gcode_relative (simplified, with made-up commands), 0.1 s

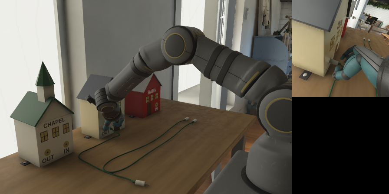R 651 -123 800, 50 -5 -86, -11 -99 -1, 16, tips 13 20 90, 14 59 91, 6 37 61. Base. Camera 13 549 1181, 56 -79 -27, -82 -58 0

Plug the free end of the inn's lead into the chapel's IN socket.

G91 G1 X-2.2 Y0.5 Z0.4 A-0.4 B-0.4 C4.1 S15.6
